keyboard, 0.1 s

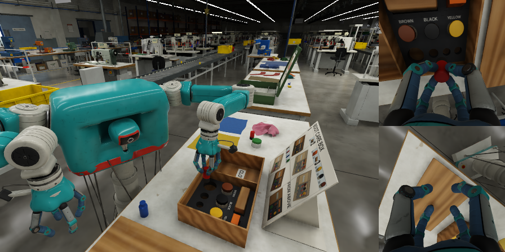R -306 414 326, 1 100 0, 55 0 83, 48, tips 0 -30 123, 31 0 123, 0 31 123, -31 0 123. L 59 445 563, -4 99 -10, 25 -9 -96, 21, tips 0 17 123, 18 0 123, 0 -17 123, -16 0 123. Base. Camera 616, 0 43 90, 100 1 0

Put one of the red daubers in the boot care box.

L> a8 f4 s11 q1 x15
